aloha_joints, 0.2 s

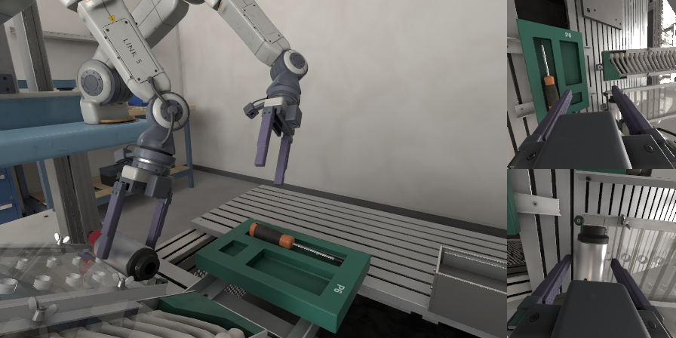R joints -40 49 103 -26 49 62, 616 -11 113, -1 -44 -90, -1 -90 44, 75. L joints 21 42 96 51 58 -52, 764 203 224, 20 -63 -75, 0 -77 64, 75. Torso joints 734. Camera 1042 -245 384, -55 78 -29, 82 57 -1
[0.373, 0.742, 1.677, 0.893, 1.004, -0.910, 0.94, -0.693, 0.855, 1.800, -0.458, 0.848, 1.076, 0.94, 0.734]

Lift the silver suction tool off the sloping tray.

[0.373, 0.742, 1.677, 0.893, 1.004, -0.910, 0.94, -0.690, 0.865, 1.804, -0.466, 0.835, 1.082, 0.94, 0.734]
